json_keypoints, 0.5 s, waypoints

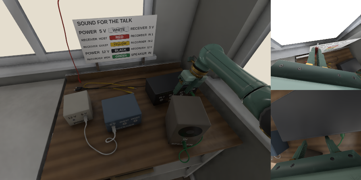R 648 -110 872, -1 26 -96, 49 -84 -23, 62. L 685 422 1249, 71 2 -71, 3 -100 0, 8. Base. Head 13 45. Camera 172 18 1313, 69 15 -70, 22 -98 0
{"right": {"points": [648.6, -142.1, 987.4, 627.5, -76.1, 881.3, 667.7, -144.5, 862.2]}, "left": {"points": [600.2, 419.0, 1334.1, 685.6, 407.4, 1249.4, 684.8, 435.7, 1249.4]}, "base": [0.0, 0.0, 0.000], "head": [0.219, 0.781]}

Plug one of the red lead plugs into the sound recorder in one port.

{"right": {"points": [648.6, -142.2, 987.4, 627.5, -76.2, 881.3, 667.7, -144.6, 862.1]}, "left": {"points": [600.2, 418.9, 1334.2, 685.5, 411.5, 1249.5, 684.9, 431.5, 1249.5]}, "base": [0.1, 0.1, 0.000]}
